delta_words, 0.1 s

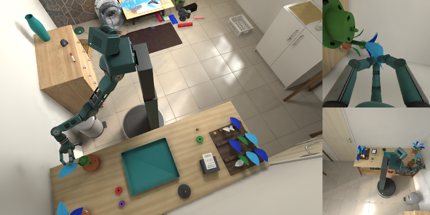R -625 1199 116, 36 -3 -93, -29 -95 -8, 1, tips 0 -7 152, 10 6 152, -7 4 152. Base. Camera 1478, -1 92 40, 100 1 0

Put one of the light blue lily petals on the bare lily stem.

R down 4 tipaway 0 close 1t500506497i492495496m507496496 B500500500
